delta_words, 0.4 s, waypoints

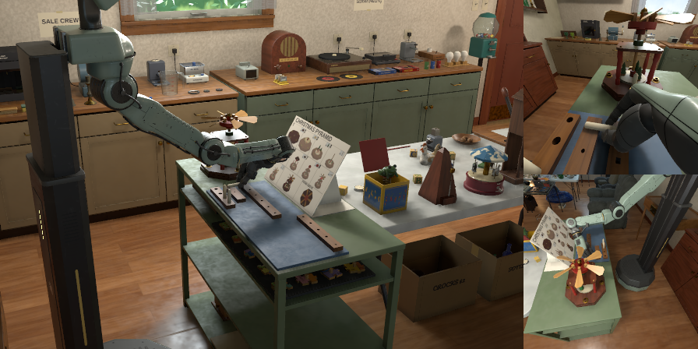R -80 933 2177, -51 84 -16, -30 0 95, 0, tips 20 41 148, 22 67 150, 8 52 84, -13 49 75. Base. Camera 1772, 0 38 92, 100 -1 0

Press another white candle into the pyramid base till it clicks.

R up 21t503526490i505475488m500500495r500501496 B500500500
